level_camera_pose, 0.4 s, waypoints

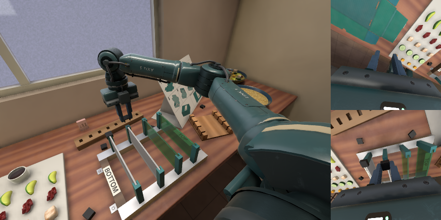R -149 328 404, 5 100 -7, 81 0 59, 23. L -521 277 -86, 0 100 0, 59 0 81, 35. Base. Camera 494, 0 59 81, 100 0 0
R463582351505600493581500559023 L370569229500600500559500581035 B500500500

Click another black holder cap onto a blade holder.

R463583351505600493581500559000
